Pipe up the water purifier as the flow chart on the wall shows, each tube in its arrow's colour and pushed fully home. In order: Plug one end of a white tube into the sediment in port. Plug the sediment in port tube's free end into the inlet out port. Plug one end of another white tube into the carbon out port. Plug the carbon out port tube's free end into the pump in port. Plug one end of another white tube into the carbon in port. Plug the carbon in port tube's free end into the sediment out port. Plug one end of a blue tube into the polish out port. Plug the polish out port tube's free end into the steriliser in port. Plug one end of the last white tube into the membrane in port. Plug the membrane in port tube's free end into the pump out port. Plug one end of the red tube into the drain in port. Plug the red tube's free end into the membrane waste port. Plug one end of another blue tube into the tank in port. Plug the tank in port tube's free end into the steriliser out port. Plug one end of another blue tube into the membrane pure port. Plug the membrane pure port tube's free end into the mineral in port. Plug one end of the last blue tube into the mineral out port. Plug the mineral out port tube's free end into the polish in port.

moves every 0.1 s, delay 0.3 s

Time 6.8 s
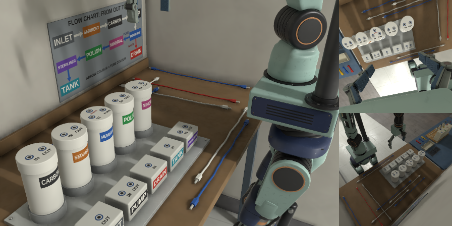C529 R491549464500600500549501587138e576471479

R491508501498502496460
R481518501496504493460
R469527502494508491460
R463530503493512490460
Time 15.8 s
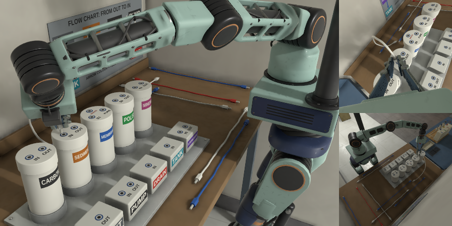C529 R437602423482574565596500527014e524543423

R503500500e509492494
R504499500e509492494
R503500500499500501500e508491495
R502502500
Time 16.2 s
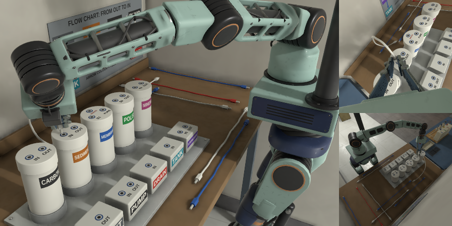C529 R437602423482574565596500527014e525542422

R501504500
R500505499
R500506500
R500506500
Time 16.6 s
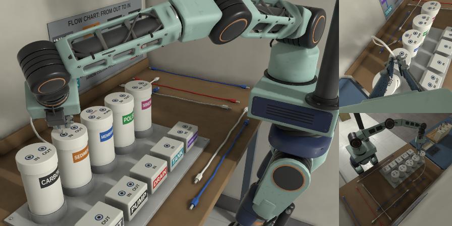C529 R439602423480574565596502527014e528539420

R500507501
R500508501
R500509501
R500509501499500499500
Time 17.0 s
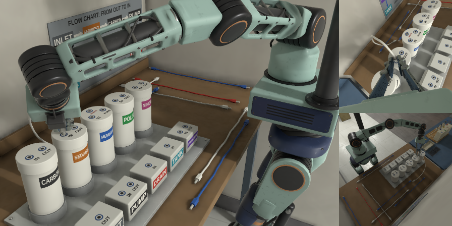C529 R439604423480574565596502527014e528540420

R500510501
R500512500
R500514500499500498500
R500516501
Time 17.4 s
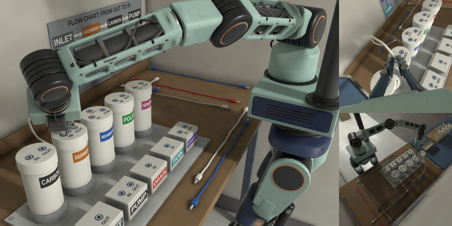C529 R439605423480573565596502527014e528540420

R501517501
R501516500498501498500
R501518500497501497500
R501520500
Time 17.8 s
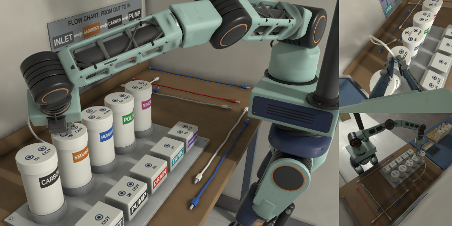C529 R439606423480573565596502528014e528542420

R502523500497500497500
R502525500
R502527500
R497503499500500500500
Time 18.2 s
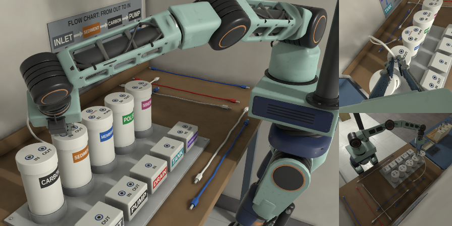C529 R439606423480573565596502527014e527543420

hold
hold
hold
hold
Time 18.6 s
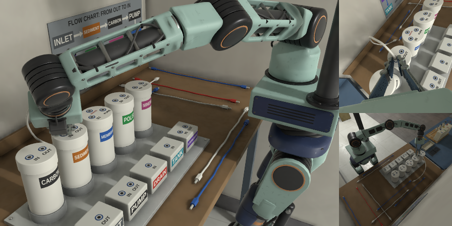C529 R439607423479573566596502528014e528542419

hold
R499500500
R501498500
R501497500
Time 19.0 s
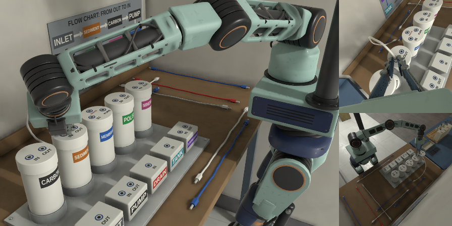C529 R439606423480573566596502528014e528542420

hold
hold
hold
hold
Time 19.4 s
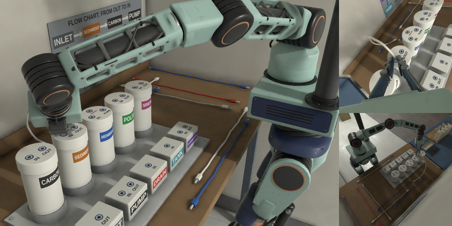C529 R439606423479573565596502528014e529540419

hold
hold
hold
hold
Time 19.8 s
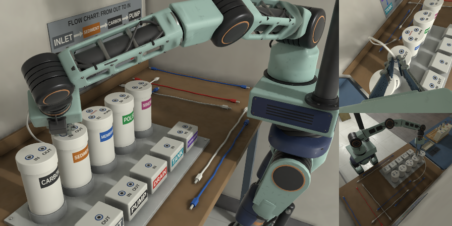C529 R439606423479573565596502528014e529540419

hold
hold
hold
hold
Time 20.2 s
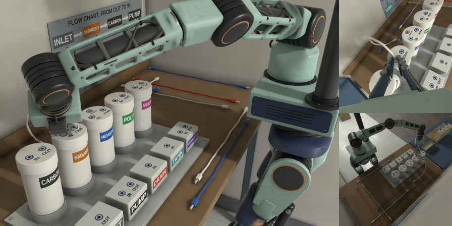C529 R439606423479573565596502528014e529540419

hold
hold
R501499500500500500500
hold
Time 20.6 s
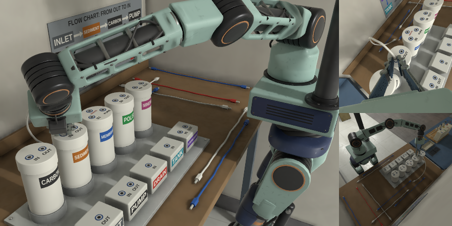C529 R439606423479573565596502528014e529540419

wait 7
R500500500500500500511
hold
hold
hold
hold
hold
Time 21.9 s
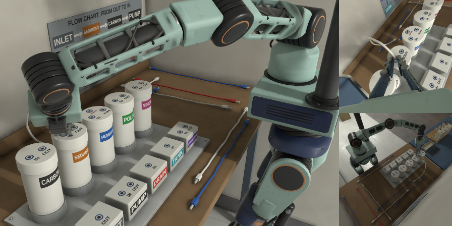C529 R439606423479574564596502528014e529540419

R501500500
hold
R501496498
R502488493501500500500
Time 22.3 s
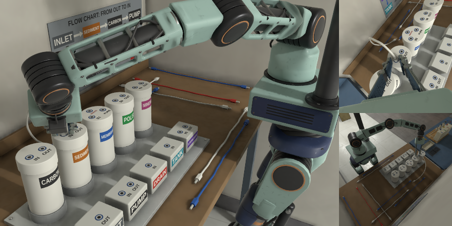C529 R439606423479574564596503528025e529540419

R503479489500499499500
R503476489497495499500
R502473494494489498500
R502469499492483496500
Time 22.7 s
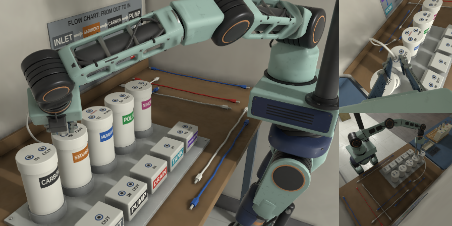C529 R439604421479573565596502528025e529540419

R500468505490479494500
R498469511489476492500
R497472516489474491500
R497476519490474490500
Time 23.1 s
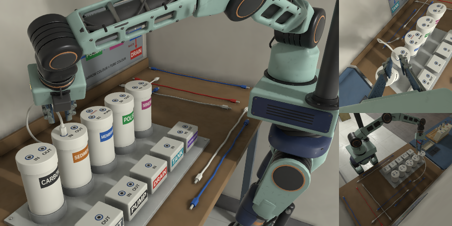C529 R440593419473579556591502542025e536524420

R496481520491476490500
R496486521492476490500
R496491522494476489500
R496494523495476489500
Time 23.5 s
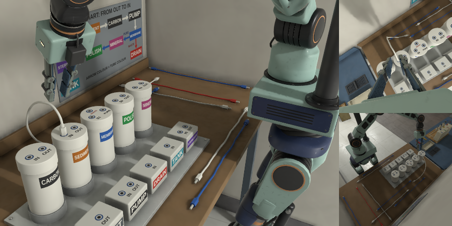C529 R439580425467589531569501573025e542500435

R495498523496475489500
R496501524497475490500
R496505525499475490500
R495509526500474490500
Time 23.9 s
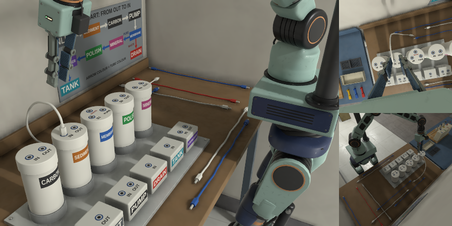C529 R438576433473595513543500590025e538493451

R495513528500473490500
R495517529501472490500
R494520529502472491500
R494524529503472492500
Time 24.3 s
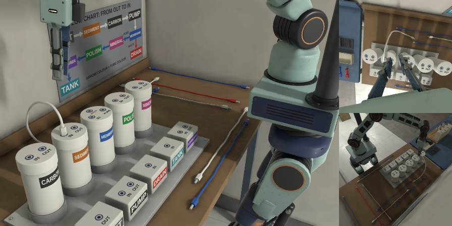C529 R436577444484599501506500600025e530496462

R494527529503472494500
R493531529503471495500
R492533530503471495500
R492535529504472496500
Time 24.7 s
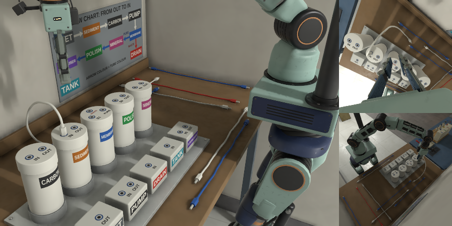C529 R433586458500600501460499592025e519506470

R492537528504472497500
R491538526503471498500
R490537525503472498500
R490533522503475499500
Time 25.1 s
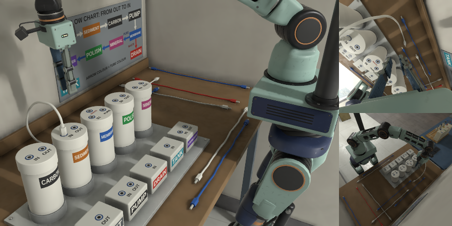C529 R430598469506600506429500571025e512517475

R492528516503478500500
R495521511503480500500
R497515506502485500500
R498515502501493500500
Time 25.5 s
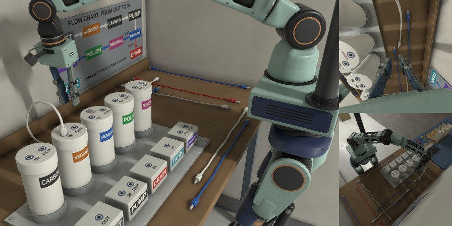C529 R426616481505599514405501532025e507526478

R500515501
R500510500
R500504500
hold
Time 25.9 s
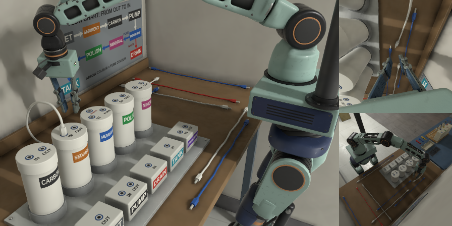C529 R424624485502598517401501510025e506529479

hold
hold
R502491502501500500500
R504482506
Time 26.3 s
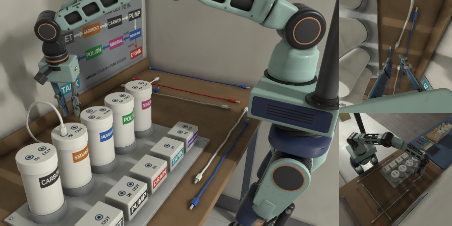C529 R424627485502598518401500510025e505531479

R508475513503500500500
R512471520505500500500e511473499
R516466525507500499500e515469497
R519461528509500499500
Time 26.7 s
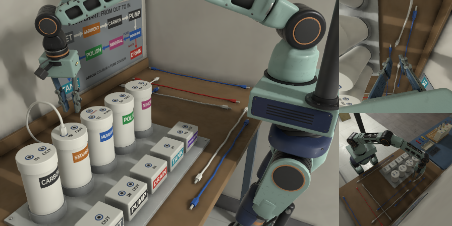C529 R425622487502598519401500510025e506528479

R522457531511500498500
R523457531511500498500
R520460529509500499500
R518465525506500499500
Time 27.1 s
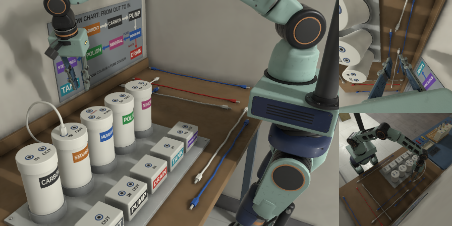C529 R431609496502596528401499510025e513514479

R516469522504500499500
R513474518
R507485511501500499500
hold
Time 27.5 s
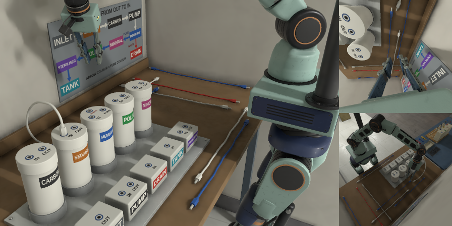C529 R442590510503591541401499510025e522502479

hold
hold
R500499500
B500502500
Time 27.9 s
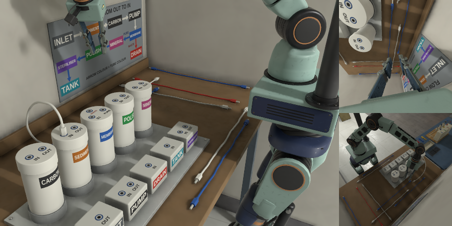C529 R444585514504591542400500510025e525497480

R500500500 B500506500
B500510500
B500514500
B499518500
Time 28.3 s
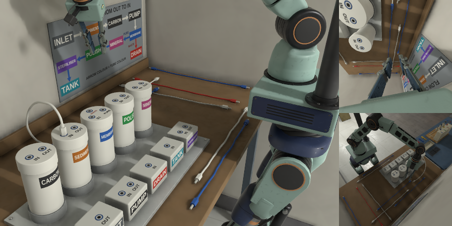C529 R444584513504591542400500510025e525498480

B499522500
B499526500
B499529500
B499531500
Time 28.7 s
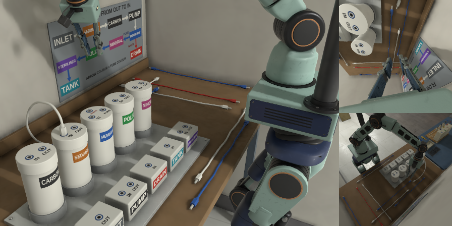C529 R441584507504591542400500510025e522497475

B500532499
B500535499
B499537500
B498538500
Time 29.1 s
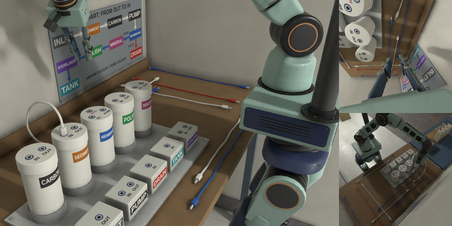C529 R435584496504591542400500510025e517497464

B499538500
B499538500
B499537500
B499537500
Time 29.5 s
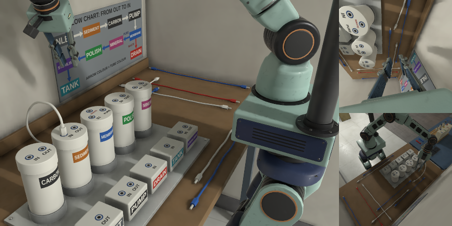C529 R428584482504591542401500510025e509497450

B499536500
B499534499
B499532499
B500529500
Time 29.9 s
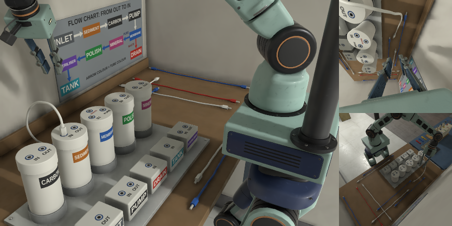C529 R420584467504591542401500510025e502497436

B500526500
B499523500
B499519500
B500515500
